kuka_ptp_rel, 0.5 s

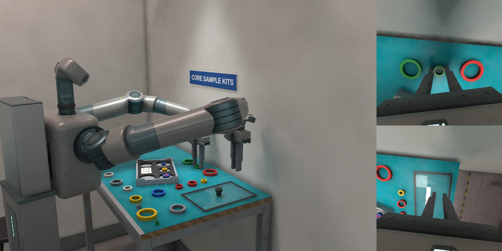R joints 123 54 -121 98 -72 83 -127, 600 -389 129, 0 0 -100, -26 -96 0, 22. L joints 101 1 -113 60 111 -76 55, 716 -34 19, 0 0 -100, 2 -100 0, 37. Torso joints 568. Camera -435 -1243 612, 65 73 -22, 74 -67 -1

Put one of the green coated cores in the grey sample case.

R: PTP_REL {A1 0.04, A2 -0.01, A3 0.00, A4 0.07, A5 0.00, A6 0.01, A7 0.07}
L: PTP_REL {A1 4.78, A2 4.50, A3 2.24, A4 7.81, A5 0.67, A6 -2.51, A7 3.06}
L: GRIP(25.5)
